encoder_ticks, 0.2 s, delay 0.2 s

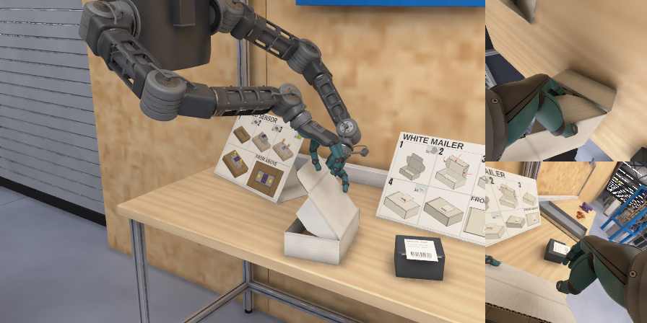R joints 60 11 -87 84 23 -65 74, 558 94 264, 6 8 -100, 98 20 7, 37, tips 15 21 124, 21 73 125, 4 73 125, -13 73 122. L joints 43 53 -82 75 -57 44 -25, 495 244 119, 61 -64 -47, 75 26 61, 54, tips 15 -11 124, 21 -81 125, 4 -79 125, -12 -76 122. Torso joints 607. Base. Camera 1344 -1138 758, -63 71 -31, 75 66 -2
2736,2178,1054,3006,2311,1314,2893,37,15,21,124,21,73,125,4,73,125,-13,73,122,2532,2651,1110,2907,1400,2553,1762,54,15,-11,124,21,-81,125,4,-79,125,-12,-76,122,607,0,0,2048

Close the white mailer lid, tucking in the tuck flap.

2744,2164,1031,3027,2329,1300,2842,37,15,21,124,21,72,125,4,73,125,-13,72,121,2532,2651,1109,2906,1398,2554,1762,39,16,-24,123,21,-74,124,4,-79,125,-12,-77,122,607,0,0,2048
